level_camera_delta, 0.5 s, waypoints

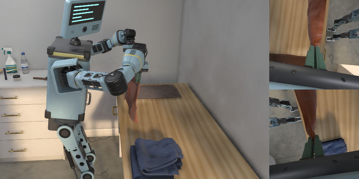R 28 575 1517, -1 99 13, 99 0 11, 4. L -21 578 1960, 5 92 -38, -100 6 1, 3. Base. Camera 1772, 1 38 92, 100 -1 0

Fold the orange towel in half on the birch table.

R487534473500500500496 L488534487499487507499 B500500500
